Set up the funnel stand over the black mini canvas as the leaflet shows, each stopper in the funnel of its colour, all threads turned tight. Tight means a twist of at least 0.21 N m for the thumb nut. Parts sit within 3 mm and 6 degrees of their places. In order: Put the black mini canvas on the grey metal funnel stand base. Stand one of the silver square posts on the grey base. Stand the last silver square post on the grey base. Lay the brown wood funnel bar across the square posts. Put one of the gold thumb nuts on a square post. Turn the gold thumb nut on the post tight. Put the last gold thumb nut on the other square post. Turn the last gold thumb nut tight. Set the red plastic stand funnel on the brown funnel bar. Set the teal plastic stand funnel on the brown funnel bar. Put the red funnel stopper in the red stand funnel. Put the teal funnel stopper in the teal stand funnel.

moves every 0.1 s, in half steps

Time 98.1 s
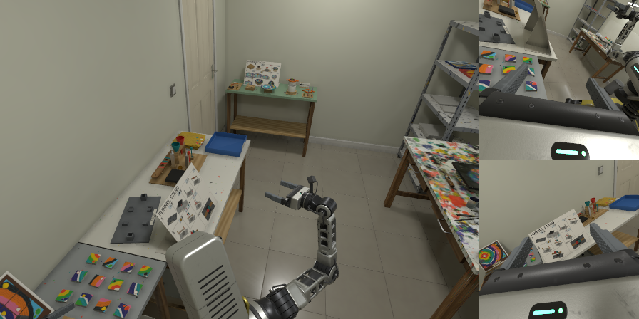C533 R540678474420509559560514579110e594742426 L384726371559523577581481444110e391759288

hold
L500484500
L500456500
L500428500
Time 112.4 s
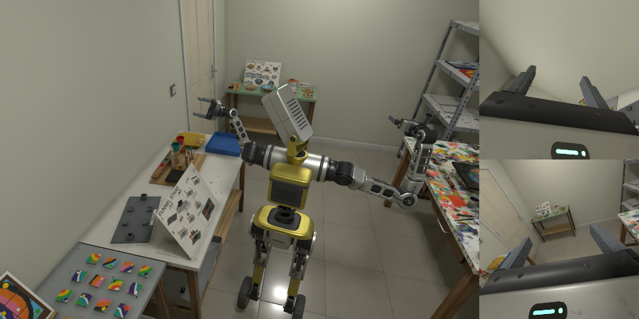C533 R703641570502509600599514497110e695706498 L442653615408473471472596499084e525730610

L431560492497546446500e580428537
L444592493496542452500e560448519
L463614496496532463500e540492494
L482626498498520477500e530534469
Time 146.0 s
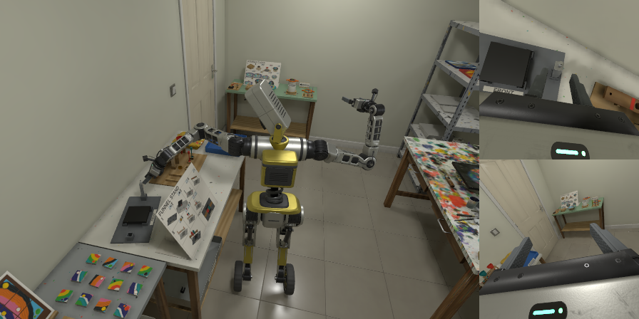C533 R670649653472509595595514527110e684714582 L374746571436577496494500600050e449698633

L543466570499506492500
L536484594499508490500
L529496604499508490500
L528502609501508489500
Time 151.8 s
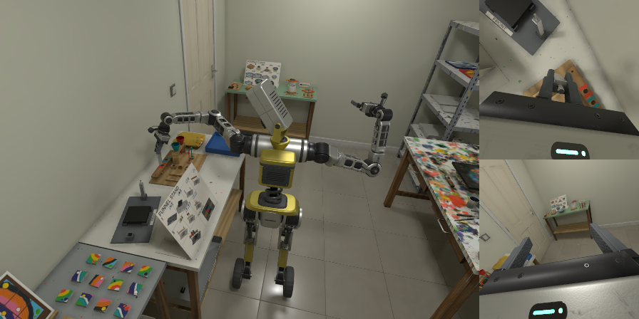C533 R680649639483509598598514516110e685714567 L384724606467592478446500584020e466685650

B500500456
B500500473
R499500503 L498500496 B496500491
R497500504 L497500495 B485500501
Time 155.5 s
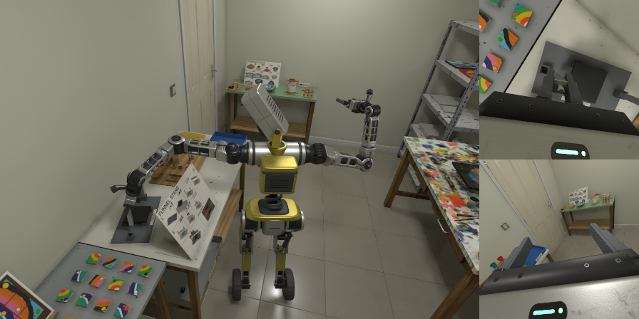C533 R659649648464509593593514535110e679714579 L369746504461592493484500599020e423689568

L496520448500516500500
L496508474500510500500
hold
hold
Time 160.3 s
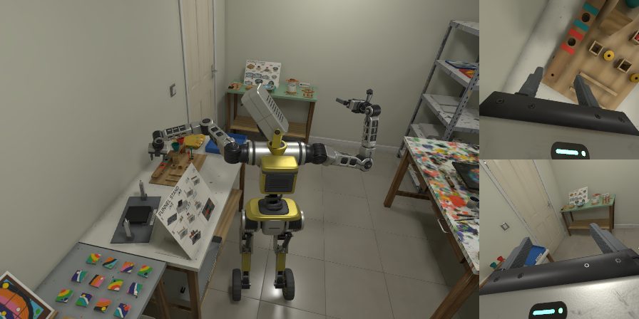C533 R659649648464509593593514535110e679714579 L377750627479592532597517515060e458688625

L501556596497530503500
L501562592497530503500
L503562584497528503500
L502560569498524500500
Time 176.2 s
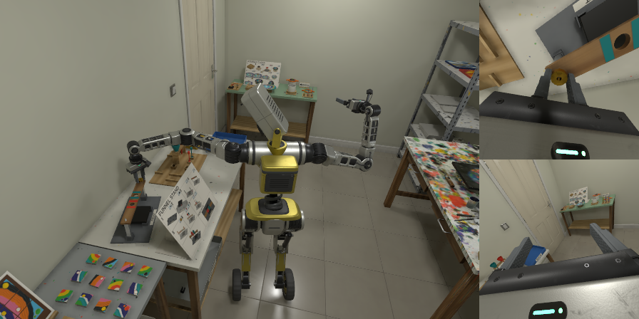C533 R659649648464509593593514535110e679714580 L367749570500600500429500429029e433691599

L500498500500516500500
L500498500500444500500
L500500500500408500500
L500500500500402502500
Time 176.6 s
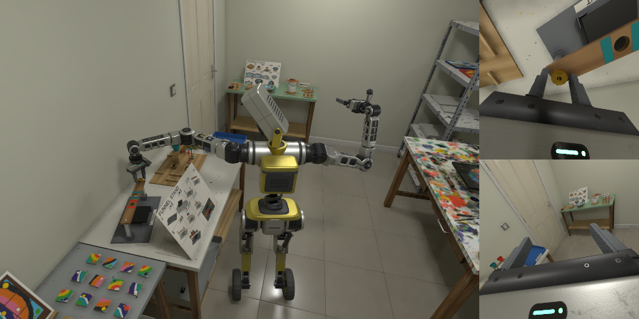C533 R659649648464509593593514535110e679714580 L367748570500600500446500416040e433691599

L500500500500402502500
L500500500500416500480
L500500500500488500500
L500500500500566500500e500504500
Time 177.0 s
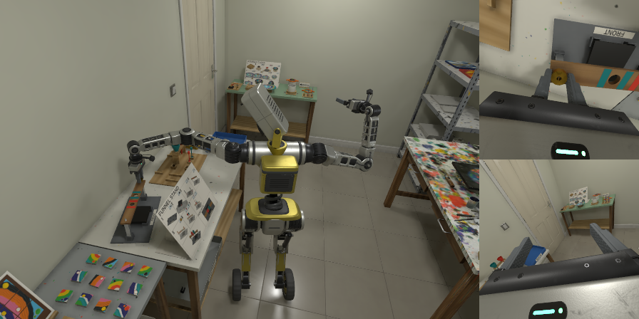C533 R659649648464509593593514535110e679714580 L367748570500600500490500400029e433690599

L500500500500604500500
L500500500500612500500
L500500500500614500500
L500500500500614500500
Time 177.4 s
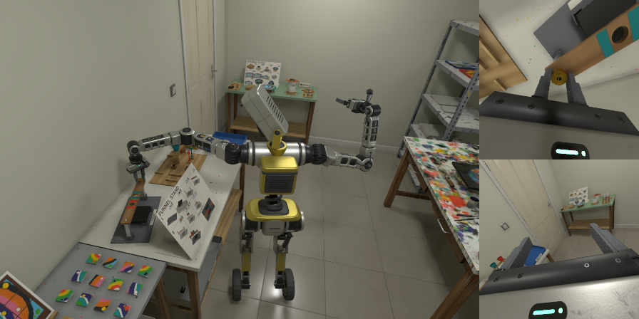C533 R659649648464509593593514535110e679713579 L367748570500600500422500438029e433690599

L500500500500612500500
L500500500500612500500e500502500
L500500500500612500500
L500500502500612500500
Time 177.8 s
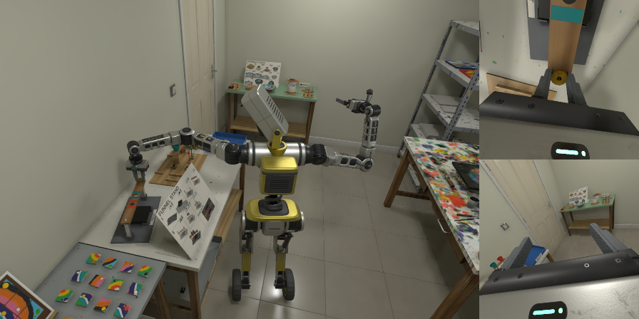C533 R659649648464509593593514535110e679714579 L367748570500600500401500516029e433690599

L500500502500614500500
L500500500500614500500
L500500500500612500500
L502500500500612500500e500500502
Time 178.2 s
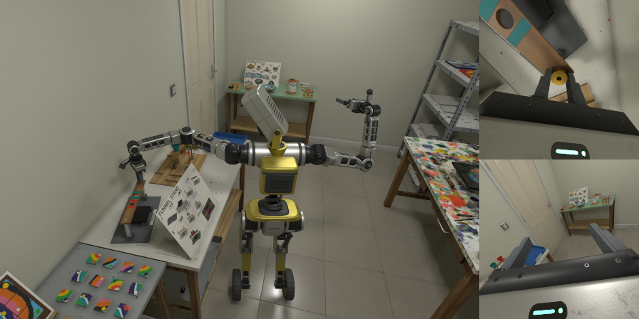C533 R659649648464509593593514535110e679713579 L367748570500600500446500584029e433689599

L502500500500612500500
L500500500500612500500
L500500500500612498500
L500500500500614498500
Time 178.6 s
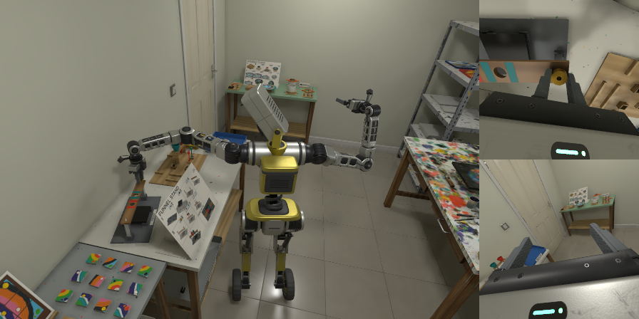C533 R659649648464509593593514535110e679714579 L367748570500600500526500597029e433689599

L500500500500614500500
L500500500500612500500e500504502
L500500500500612500500
L500500500500612500500
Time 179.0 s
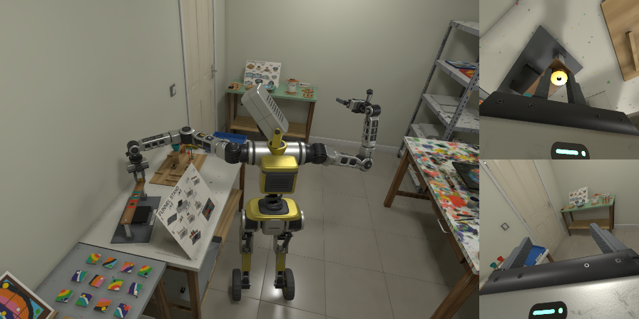C533 R659649648464509593593514535110e679713579 L367749570500600500589500545029e433689599

L502500500500612500500
L500500500500612500500
L500500500500612498500
L500500500500598498511
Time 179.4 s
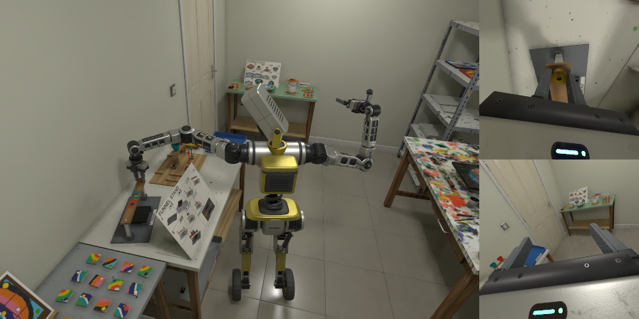C533 R659649648464509593593514535110e679714579 L367749570500600500597500474029e433687599

L502500500500520500500
L502500500500436500500
L500500500500396500500
L498500500500388500500
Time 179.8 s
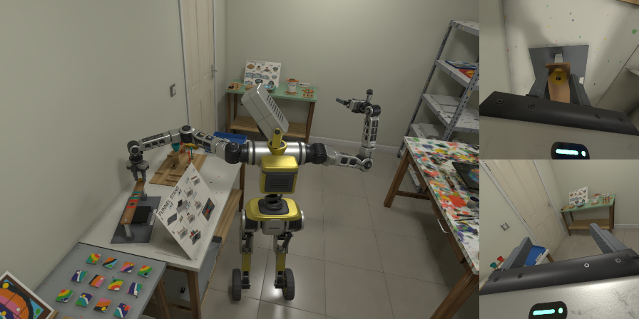C533 R659649648464509593593514535110e679714579 L367749570500600500599500488040e433687599

L500500500500388500500
L500500500500388500500
L500500500500388500500
L500500500500388502500
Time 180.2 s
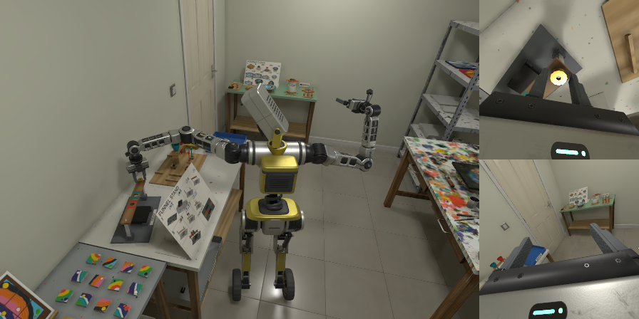C533 R659649648464509593593514535110e679714579 L367749570500600500576500565040e433688599

L500500500500388502500e501512504
L500500500500388500500
L500500500500388500500
L500500500500386500500
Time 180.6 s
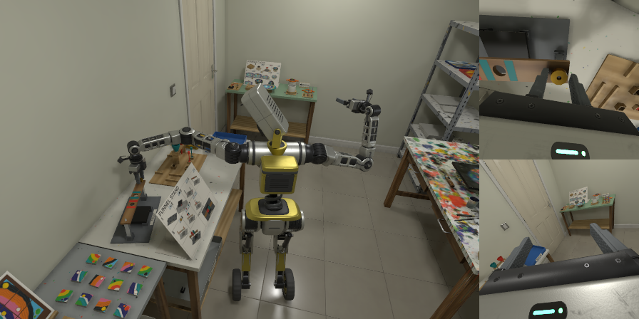C533 R659649648464509593593514535110e679714579 L367749570500600500513500599040e433690599

L500500500500386500500
L500500500500388500500
L500500500500388500500
L500500500500388500500
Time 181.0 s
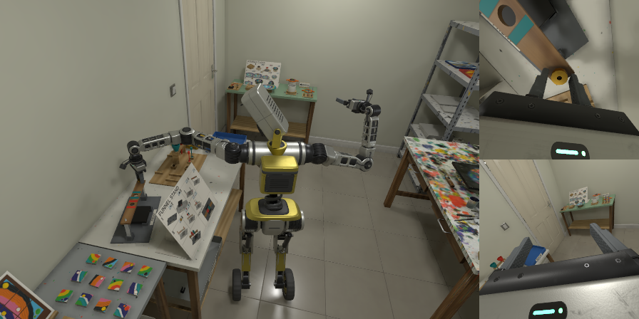C533 R659649648464509593593514535110e679714579 L367749570500600500427500568040e433690599

L500500500500388500500
L500500500500388500500
L500500500500388500500
L500500500500388500500
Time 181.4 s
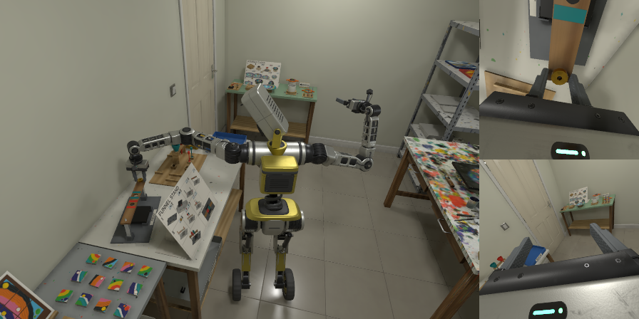C533 R659649648464509593593514535110e679714579 L367749570500600500400500492040e433690599

L500500500500388500500
L500500500500388500500e500512502
L500500500500388500500
L500500500500388500500
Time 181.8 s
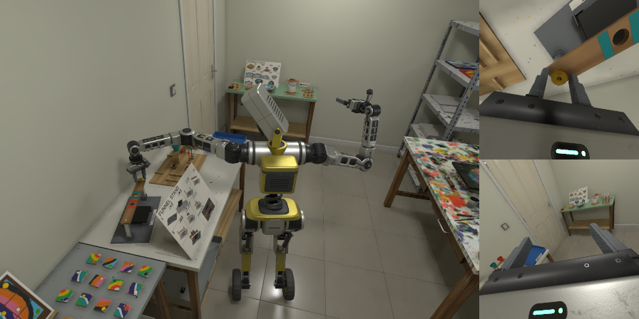C533 R659649648464509593593514535110e679714580 L367749570500600500439500421040e433692599

L500500500500388500500
L500500500500402500481
L500500500500480500500
L500500500500564500500
